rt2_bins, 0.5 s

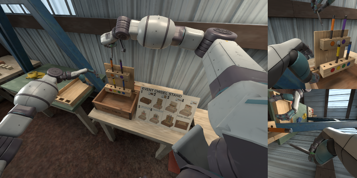R 835 -283 500, 71 -42 -57, 54 84 6, 9, tips 21 43 153, 30 71 155, 6 73 154. L 809 -78 259, -30 -56 -77, -53 77 -36, 69, tips 21 -13 153, 30 -102 154, 6 -103 154. Base. Head -32 44. Camera 121 -44 735, 61 -38 -69, -53 -85 0

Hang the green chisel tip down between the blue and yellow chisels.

0 61 191 117 88 80 111 255 128 128 128 128 128 128 128 128 128 128 128 128 128 128 128 107 128 128 128 128 128 128 128 128 128 128 128 128 128 128
